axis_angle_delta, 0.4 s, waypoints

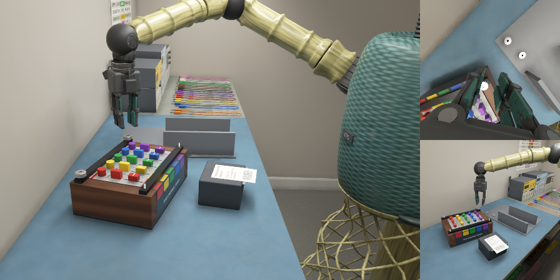R 840 -116 156, 1 0 -100, -87 -50 -1, 28. Base. Camera 708 902 511, -11 -92 -38, -99 10 4

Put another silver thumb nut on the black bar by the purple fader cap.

position: 1.4 -5.8 -1.9; rotation: -0.01 0.00 1.00 30.1
base: 0.0 0.0 0.0
